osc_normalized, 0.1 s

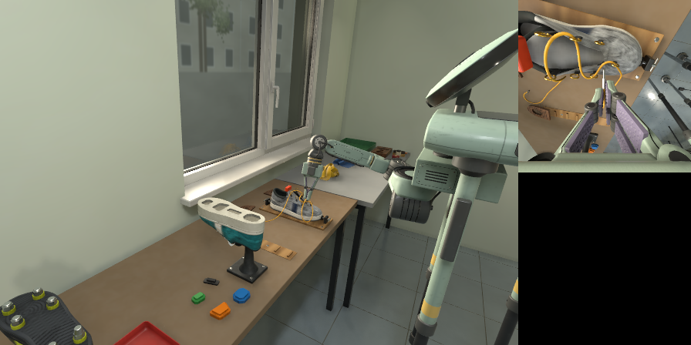R 647 -163 894, 1 26 -97, -98 -21 -6, 3. Base. Camera 157 1003 1439, 51 -79 -33, -83 -55 3

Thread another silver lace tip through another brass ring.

[0.014, -0.025, -0.027, 0.000, 0.000, 0.000, 1.00, 0.000, 0.000, 0.000]
